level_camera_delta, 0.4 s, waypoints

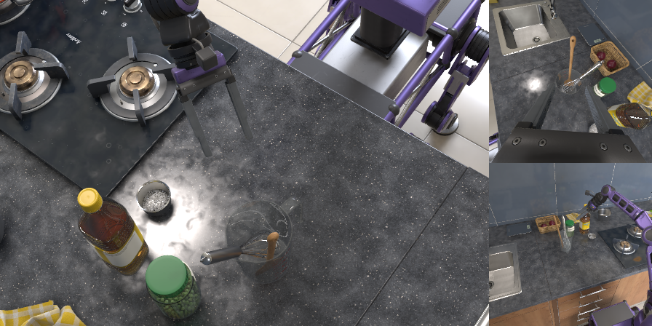R -134 1051 590, 26 74 -62, -92 -1 -40, 60. Camera 2243, -9 88 46, 100 10 0

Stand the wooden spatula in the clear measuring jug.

done
